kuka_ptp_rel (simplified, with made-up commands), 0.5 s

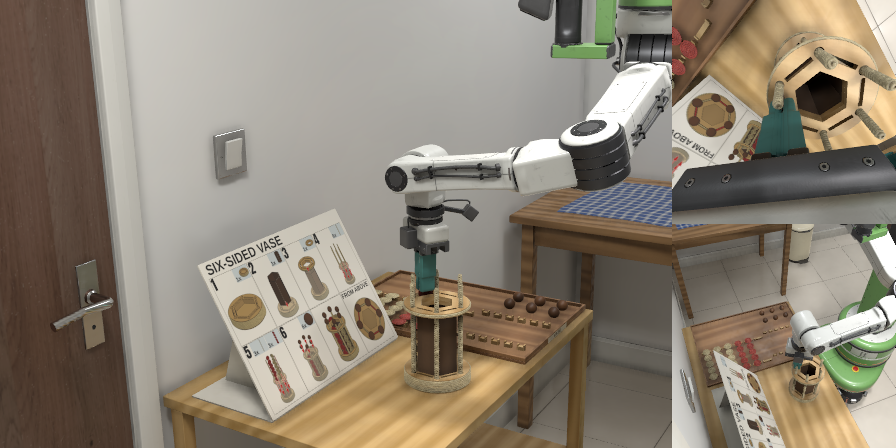R joints -92 75 101 97 -73 -81 -59, 670 287 178, 1 0 -100, -78 62 0, 3. Torso joints 546. Base. Camera 29 1780 774, 47 -84 -28, -88 -48 -3

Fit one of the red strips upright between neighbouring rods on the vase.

PTP_REL {A1 0.09, A2 -0.56, A3 0.39, A4 -0.59, A5 0.54, A6 0.45, A7 0.27}
GRIP(3.2)
